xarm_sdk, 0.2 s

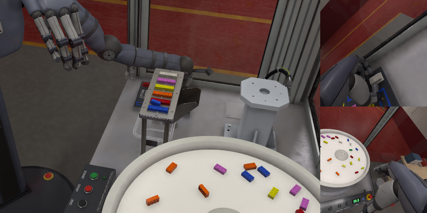R 610 -11 1381, 0 0 -100, 100 0 0, 96, tips 15 -12 123, 21 106 124, 4 106 125, -13 107 122, -28 104 102. L 264 753 737, 0 1 -100, 63 -78 -1, 15, tips 17 -27 107, 16 -71 110, 6 -43 74, -10 -40 66, -21 -39 59. Base. Camera 1146 -297 1721, -55 56 -62, 68 73 6
right.set_servo_cartesian([610.1, -11.2, 1381.1, -180.0, 0.0, 90.0])
right.set_gripper_position(850)
right.move_thumb(14.9, -12.0, 123.1)
right.move_index(21.1, 105.6, 124.2)
right.move_middle(4.0, 106.3, 125.3)
right.move_ring(-12.5, 106.7, 121.6)
right.move_little(-28.1, 104.3, 102.2)
left.set_servo_cartesian([263.5, 753.4, 737.5, -179.7, -0.3, 38.8])
left.set_gripper_position(133)
left.move_thumb(17.2, -26.9, 107.1)
left.move_index(16.5, -70.5, 109.6)
left.move_middle(6.3, -43.4, 73.9)
left.move_ring(-10.0, -40.2, 66.2)
left.move_little(-21.3, -39.1, 59.3)
base.move(0.0, 0.0, 0.0)

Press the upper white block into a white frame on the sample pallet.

right.set_servo_cartesian([610.3, -10.2, 1381.3, -180.0, 0.0, 90.0])
left.set_servo_cartesian([263.6, 753.9, 753.7, -179.5, 0.0, 38.6])
left.set_gripper_position(275)
left.move_thumb(16.2, -15.1, 106.3)
left.move_index(15.6, -77.3, 107.9)
left.move_middle(6.2, -43.3, 74.0)
left.move_ring(-9.7, -39.9, 66.5)
left.move_little(-21.0, -39.1, 59.4)
